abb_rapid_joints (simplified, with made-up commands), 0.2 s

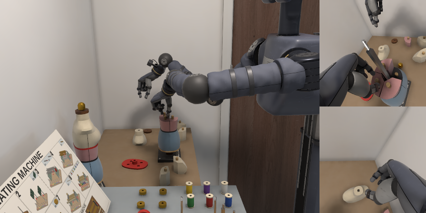R joints 34 26 10 92 16 -91 28, 620 -431 262, 15 21 -97, 82 -57 0, 10, tips 15 29 124, 15 65 126, 6 43 74, -10 40 66, -22 39 60. L joints 82 1 -94 82 61 -50 54, 506 -207 236, -12 -18 -98, -75 66 -3, 11, tips 14 -29 124, 15 -66 126, 6 -44 74, -10 -40 66, -21 -39 60. Torso joints 715. Base. Camera 488 1152 680, 3 -96 -29, -100 -2 -3
T_ROB_R: MoveAbsJ [34.2,25.8,10.0,91.9,16.1,-90.6,28.2], v10, fine, tool0;
T_ROB_R: g_MoveTo 10.2;
T_ROB_R: Set_thumb [15.4,29.0,124.3];
T_ROB_R: Set_index [15.4,65.1,125.7];
T_ROB_R: Set_middle [6.1,43.2,73.8];
T_ROB_R: Set_ring [-9.9,40.0,66.1];
T_ROB_R: Set_little [-21.5,38.9,59.8];
T_ROB_L: MoveAbsJ [82.1,0.8,-93.7,82.4,60.8,-49.9,53.7], v10, fine, tool0;
T_ROB_L: g_MoveTo 10.5;
T_ROB_L: Set_thumb [14.4,-29.1,124.4];
T_ROB_L: Set_index [14.9,-65.5,125.8];
T_ROB_L: Set_middle [6.5,-43.7,73.7];
T_ROB_L: Set_ring [-9.9,-40.4,66.0];
T_ROB_L: Set_little [-21.1,-39.3,59.8];
Set_torso [715.4];
Set_base [0.0,0.0,0.0];

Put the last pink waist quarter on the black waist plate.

T_ROB_R: MoveAbsJ [34.2,25.8,9.8,91.9,16.0,-90.6,28.4], v10, fine, tool0;
T_ROB_R: g_MoveTo 10.3;
T_ROB_R: Set_thumb [15.4,28.6,124.3];
T_ROB_R: Set_index [15.1,64.8,125.7];
T_ROB_R: Set_middle [6.1,43.4,73.7];
T_ROB_R: Set_ring [-10.0,40.1,65.8];
T_ROB_R: Set_little [-21.3,38.9,59.9];
T_ROB_L: MoveAbsJ [82.1,0.9,-93.7,82.5,60.9,-49.9,53.7], v10, fine, tool0;
T_ROB_L: g_MoveTo 10.4;
T_ROB_L: Set_thumb [14.5,-29.4,124.4];
T_ROB_L: Set_index [14.7,-65.2,125.7];
T_ROB_L: Set_middle [6.3,-44.0,73.7];
T_ROB_L: Set_ring [-9.9,-40.5,65.8];
T_ROB_L: Set_little [-21.7,-39.1,59.1];
Set_base [0.1,0.0,0.0];
